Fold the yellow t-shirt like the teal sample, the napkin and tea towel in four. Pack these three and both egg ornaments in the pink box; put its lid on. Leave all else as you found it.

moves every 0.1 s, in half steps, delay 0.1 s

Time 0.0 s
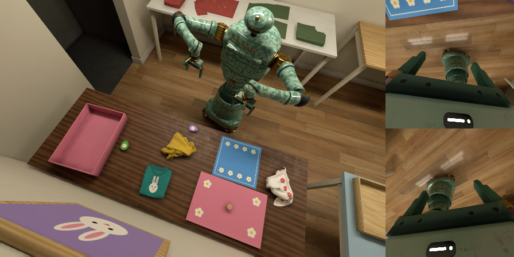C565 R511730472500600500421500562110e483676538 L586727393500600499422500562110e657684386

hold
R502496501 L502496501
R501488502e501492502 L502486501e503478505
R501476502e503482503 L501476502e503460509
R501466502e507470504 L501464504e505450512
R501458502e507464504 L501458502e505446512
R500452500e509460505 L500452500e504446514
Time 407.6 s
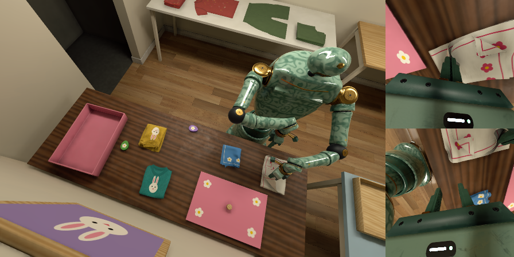C565 R635748342495599486467485407040e566691361 L634766292486598489582518555002e711715319

L485502493512510483500
L487504494509508486500
L487510494508506488500
L489514495506504487500
L491518495506504487500
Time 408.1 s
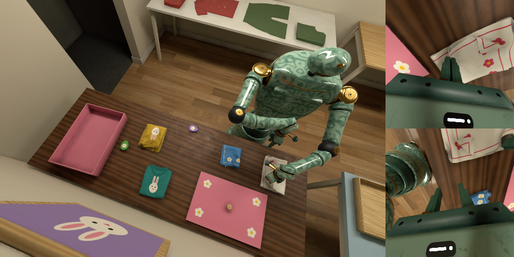C565 R635748342495599486467485407040e566691361 L630767290499600500587500549002e695710321

L492518498505504489500
L496510499
hold
hold
hold
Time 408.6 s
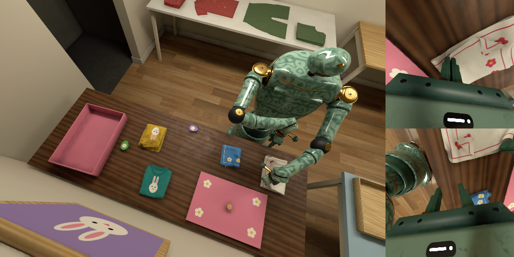C565 R635748342495599486467485407040e566691361 L628771290508600505588490547002e685709325

L498500499497498503516
L499500498495496509520
L497500491492494512500
L495502484491490516500
L489502480491490516500
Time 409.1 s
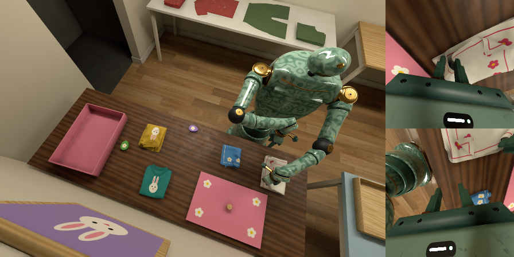C565 R635748342495599486467485407040e566691361 L628771288503600501587497549022e689710323

L487502475489490515500
L485502473489492515500
L487502473489492515500
L490500478489492515500
L491498487491496514500
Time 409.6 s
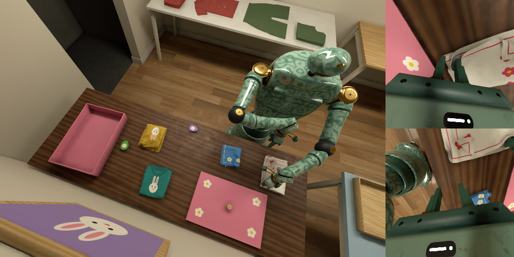C565 R635748342495599486467485407040e566691361 L624772282489599492582514556022e693712322

L498484493495504509500
L504468499499514502500
L510450501501518498500
L514444502501518498503
L516450501501518498500
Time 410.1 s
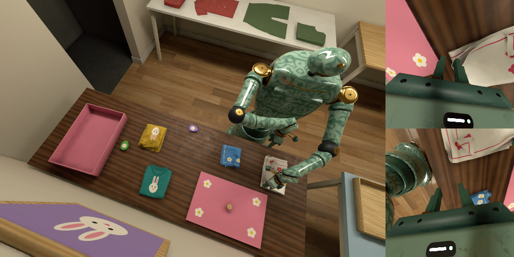C565 R635748342495599486467485407040e566691361 L624766280482598489584521550022e698711320

L518462501500520500500
L521476506501526502500
L528486511501530502500
L536492517499532502500e549500492
L543492524499532502500e556502494
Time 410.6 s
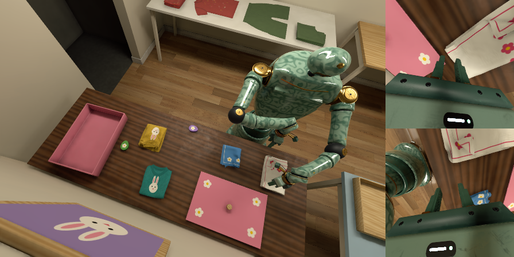C565 R635748342495599486467485407040e566691361 L630757281480598494593521531025e705709318

L549492530501532502503
L555496533501534502500
L560498535501534504500
L560498535501530504500
L539498524499518502500
